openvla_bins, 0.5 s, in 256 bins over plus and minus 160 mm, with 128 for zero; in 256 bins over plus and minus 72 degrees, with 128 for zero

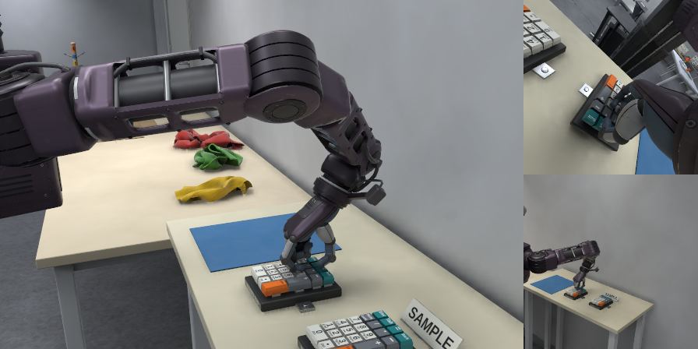R 78 153 863, 12 95 30, -96 19 -22, 12, tips 14 22 91, 15 56 91, 6 37 60, -9 34 53, -18 33 47. Base. Camera 428, -4 -96 -29

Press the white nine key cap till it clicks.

127 134 129 128 128 128 40 128 128 128 127 130 130 128 128 128 128 128 129 128 128 129 128 128 128
